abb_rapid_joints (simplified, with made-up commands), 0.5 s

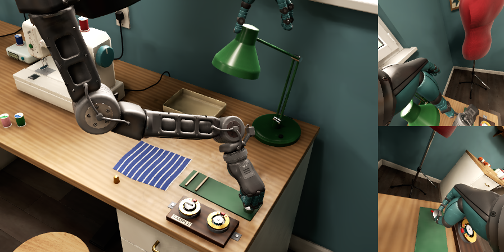R joints 12 3 -53 67 -28 -68 89, 446 -33 33, 0 -1 -100, 89 -45 1, 6, tips 15 31 124, 16 61 125, 7 44 69, -10 40 61. L joints 107 28 -99 135 68 -103 150, 393 49 514, 18 -21 -96, -76 -65 0, 96, tips 15 12 123, 21 -106 124, 4 -106 125, -13 -107 122. Torso joints 563. Base. Camera 716 -788 917, -42 67 -62, 85 53 0
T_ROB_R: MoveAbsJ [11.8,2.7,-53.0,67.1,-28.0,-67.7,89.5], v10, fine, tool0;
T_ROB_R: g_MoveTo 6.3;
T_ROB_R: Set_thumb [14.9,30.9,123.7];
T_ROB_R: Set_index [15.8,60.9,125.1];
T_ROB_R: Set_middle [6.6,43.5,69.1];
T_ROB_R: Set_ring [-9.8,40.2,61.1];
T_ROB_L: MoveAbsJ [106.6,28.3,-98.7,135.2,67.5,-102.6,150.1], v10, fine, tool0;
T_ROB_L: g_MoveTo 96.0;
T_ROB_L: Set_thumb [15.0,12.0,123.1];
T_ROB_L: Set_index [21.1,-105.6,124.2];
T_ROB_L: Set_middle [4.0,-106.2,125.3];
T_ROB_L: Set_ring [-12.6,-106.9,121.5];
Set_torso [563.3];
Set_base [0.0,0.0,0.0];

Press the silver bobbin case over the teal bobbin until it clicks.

T_ROB_R: MoveAbsJ [7.6,14.2,-54.4,85.6,-25.7,-68.2,81.5], v150, fine, tool0;
T_ROB_R: g_MoveTo 0.0;
T_ROB_R: Set_thumb [16.9,42.9,120.7];
T_ROB_R: Set_index [17.4,49.8,121.7];
T_ROB_R: Set_middle [6.6,43.5,65.3];
T_ROB_R: Set_ring [-9.8,41.2,57.5];
T_ROB_L: MoveAbsJ [106.5,28.2,-98.7,135.1,67.4,-102.6,150.2], v10, fine, tool0;
Set_base [-0.1,0.0,0.0];
